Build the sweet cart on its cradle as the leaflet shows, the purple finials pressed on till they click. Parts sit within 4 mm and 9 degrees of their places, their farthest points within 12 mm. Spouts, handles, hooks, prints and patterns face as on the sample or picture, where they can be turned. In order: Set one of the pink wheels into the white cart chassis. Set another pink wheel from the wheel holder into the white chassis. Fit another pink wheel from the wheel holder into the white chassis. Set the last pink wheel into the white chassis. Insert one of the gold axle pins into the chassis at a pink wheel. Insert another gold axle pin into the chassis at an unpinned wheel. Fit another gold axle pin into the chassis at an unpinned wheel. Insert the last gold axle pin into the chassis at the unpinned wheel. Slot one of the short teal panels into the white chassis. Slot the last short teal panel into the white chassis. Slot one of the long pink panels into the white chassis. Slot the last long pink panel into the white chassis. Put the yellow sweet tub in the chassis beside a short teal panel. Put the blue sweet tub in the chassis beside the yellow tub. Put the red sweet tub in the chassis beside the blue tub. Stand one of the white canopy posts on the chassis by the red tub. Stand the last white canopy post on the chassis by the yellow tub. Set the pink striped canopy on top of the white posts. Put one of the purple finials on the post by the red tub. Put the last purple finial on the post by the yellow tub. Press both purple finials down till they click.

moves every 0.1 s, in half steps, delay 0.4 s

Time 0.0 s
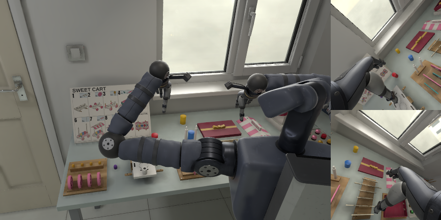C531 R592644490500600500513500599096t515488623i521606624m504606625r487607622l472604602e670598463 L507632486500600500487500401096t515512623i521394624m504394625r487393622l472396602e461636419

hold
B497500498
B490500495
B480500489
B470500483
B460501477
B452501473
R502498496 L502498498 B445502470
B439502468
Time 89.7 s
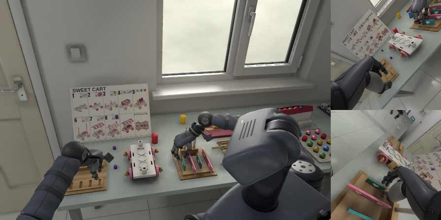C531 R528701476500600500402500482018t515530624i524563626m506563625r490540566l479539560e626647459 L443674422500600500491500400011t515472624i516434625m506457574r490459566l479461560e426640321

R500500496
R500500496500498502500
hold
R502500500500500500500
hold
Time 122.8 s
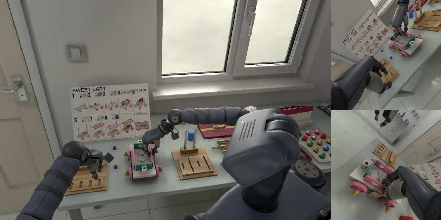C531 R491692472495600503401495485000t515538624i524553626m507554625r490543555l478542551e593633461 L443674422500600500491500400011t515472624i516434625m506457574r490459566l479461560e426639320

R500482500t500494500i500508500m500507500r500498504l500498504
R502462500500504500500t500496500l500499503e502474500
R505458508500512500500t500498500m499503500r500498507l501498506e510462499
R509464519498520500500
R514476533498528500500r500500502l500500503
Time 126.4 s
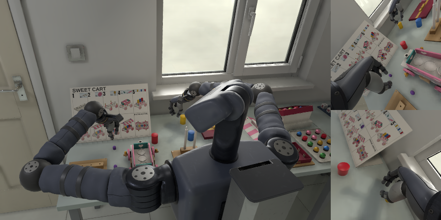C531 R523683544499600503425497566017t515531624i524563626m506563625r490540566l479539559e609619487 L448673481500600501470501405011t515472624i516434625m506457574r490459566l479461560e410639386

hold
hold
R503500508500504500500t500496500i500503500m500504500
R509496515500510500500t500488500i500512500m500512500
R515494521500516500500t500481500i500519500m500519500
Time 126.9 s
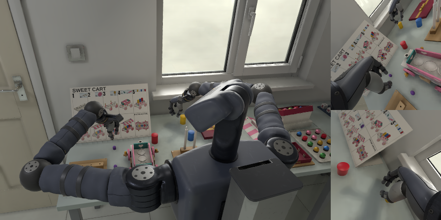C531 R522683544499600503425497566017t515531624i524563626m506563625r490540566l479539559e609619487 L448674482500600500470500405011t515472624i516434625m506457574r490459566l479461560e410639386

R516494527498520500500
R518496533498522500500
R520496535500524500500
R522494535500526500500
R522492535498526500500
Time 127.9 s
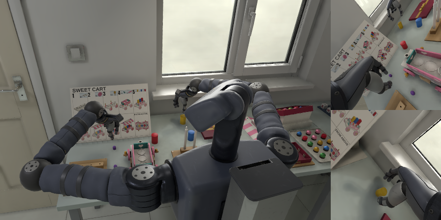C531 R530681557500600501450499587056t515511624i524582626m506582625r490540566l479539559e605618487 L448674482500600500470500405011t515472624i516434625m506457574r490459566l479461560e410639386

R511532517498524500500
R505534510498520500500
R503534508500518500500
R504532506m500503500
R500526502
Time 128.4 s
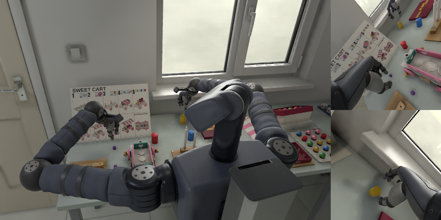C531 R535685565500600500471500596056t515511624i524582626m506582625r490540566l479539559e600619487 L448674482500600500470500405011t515472624i516434625m506457574r490459566l479461560e410639386

R500514498
hold
hold
hold
R502512500
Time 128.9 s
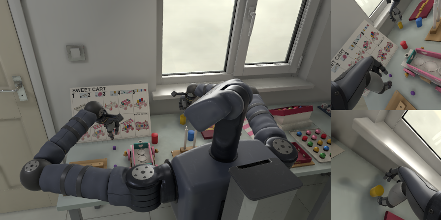C531 R536693567500600500481500598056t515511624i524582626m506583625r490540566l479539559e597623488 L448674482500600500470500405011t515472624i516434625m506457574r490459566l479461560e410639386

R502524498500502500500
R502530498
R500530498
R500528500
R500522500
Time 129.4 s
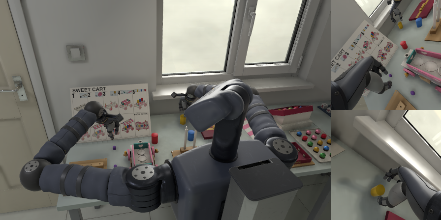C531 R536695566500600500481500598056t515511624i524582626m506583625r490540566l479539559e597624488 L448674482500600500470500405011t515472624i516434625m506457574r490459566l479461560e410639386

R500512500e492502501
hold
hold
hold
Rt500505500i500496500m500496500
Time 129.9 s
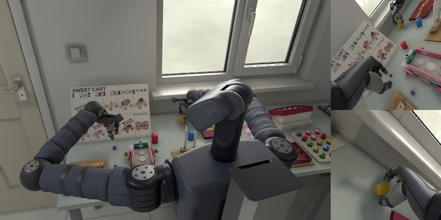C531 R536702566500600500482500598056t515511624i524582626m506583625r490540566l479539559e596628488 L448674482500600500470500405011t515472624i516434625m506457574r490459566l479461560e410639386

R500500500500498500500m500495500
Rt500505500i500495500m500495500
Rt500504500i500495500m500495500
Rt500504500i500494500m500495500
Rt500504500i500494500m500495500
Rt500504500i500494500m500495500
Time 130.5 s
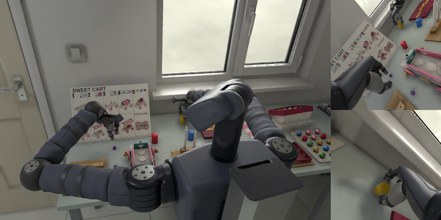C531 R536702566500600500481500598051t515514624i524580626m506580625r490540566l479539559e595627488 L448674482500600500470500405011t515472624i516434625m506457574r490459566l479461560e410639386

Rt500504500i500494500m500495500
Rt500504500i500494500m500495500
Rt500504500i500493500m500495500
R500500498500502500500t500500499i500498500m500494500
R500498498t500506499i500497499m500498499
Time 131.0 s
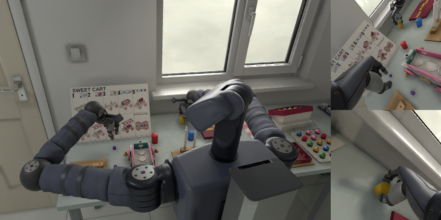C531 R536702566500600500481500598037t515520624i524571626m506572625r490540566l479539559e595627488 L448674482500600500470500405011t515472624i516434625m506457574r490459566l479461560e410639386

R498484496500498500500t501512497i499496498m500497498r500500498l500501498
R497468490500496500500t501518497i499493498m500496498r500500497l501500497
R484458467500490500500t501516497m500494498
R470458440500482500500i499492498m499493498r500500497l501500497
R461462421500476500500m499492497r500500497e523452491
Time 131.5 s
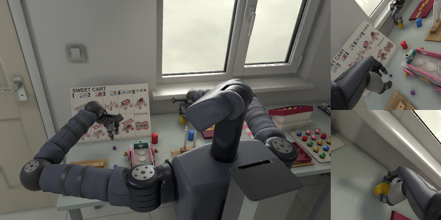C531 R536702566500600500482500598031t515520624i524566626m506567626r490540566l479539559e595627488 L448674482500600500470500405011t515472624i516434625m506457574r490459566l479461560e410639386

R457464413500474500500l500500498e521452489
R456468409498474500500r500500497l500500498e515458489
R454470409498476500500
R456472409498476500500m500493498r500501497l500501498
R456472409500474500500
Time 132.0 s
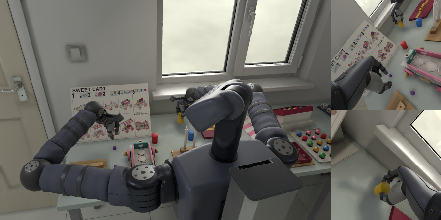C531 R530692555500600500470500595028t515524624i524566626m506568625r490540562l479539555e600618487 L448674482500600500470500405011t515472624i516434625m506457574r490459566l479461560e410639386

R456472407500474500500
R454474407498474500500r499501499l500501499e489472491
R454474409498474500500e485470489
R454476407498474500500e483476491
R454476407500474500500r500501499l500501499e481478491
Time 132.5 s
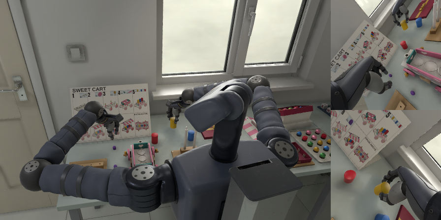C531 R518684530500600501448500585028t515524624i524566626m506568625r490540558l479540552e603609484 L448674482500600500470500405011t515472624i516434625m506457574r490459566l479461560e410639386

R454474409500474500500e475478490
R454476409498476500500e471480490
R454476407498476500500e469482490
R454478407500474502500e467484490
R454478407500474502500e463484488
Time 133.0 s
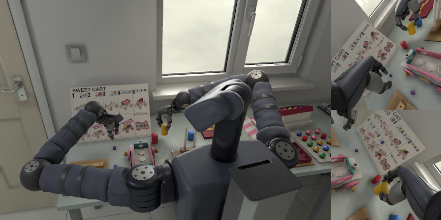C531 R505677505500600500429500570028t515524624i524566626m506568625r490541557l478541551e599601482 L448674482500600500470500405011t515472624i516434625m506457574r490459566l479461560e410639386

R454482407498474500500e457486487
R456484409498476500500e455488487
R459490417500478500500e457492487
R466498430500480500500e459498487
R479510455500486500500
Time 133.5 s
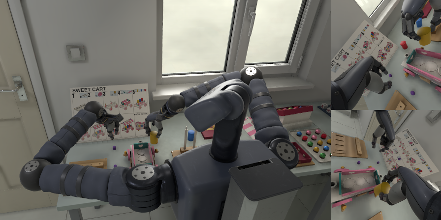C531 R493671480500600500414500552028t515524624i524566626m506568625r490542556l478542551e590596479 L448674482500600500470500405011t515472624i516434625m506457574r490459566l479461560e410639386

R489518479
R498514496
R500506500498500502500
hold
hold
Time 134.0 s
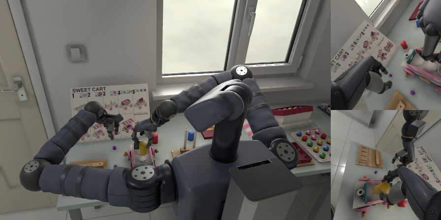C531 R483670460500600500406500535028t515524624i524566626m506568625r490542556l478542551e579595475 L448674482500600500470500405011t515472624i516434625m506457574r490459566l479461560e410639386

R502512500
R502528498502500502500
R502540498
R500546498
R500546500
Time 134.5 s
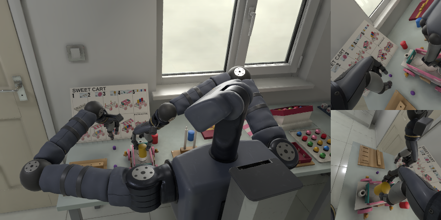C531 R482672459500600499406500534028t515524624i524566626m506568625r490542556l478542551e578596476 L448674482500600500470500405011t515472624i516434625m506457574r490459566l479461560e410639386

R500540500e488518505
R502528500
R502518500
R500510498
hold
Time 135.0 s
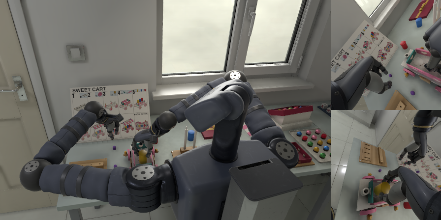C531 R483682459499600500406499534028t515524624i524566626m506568625r490542556l478542551e575602478 L448674482500600500470500405011t515472624i516434625m506457574r490459566l479461560e410639386

R500500500
hold
Rt501511498i499494498m500495498r500501500
Rt500504499i500498499m500498499
R500500500500498500500t500499500i500501500m500501500r500499500
Rt500498500i500502500m500502500r500499500
Rt500497500i500503500m500503500
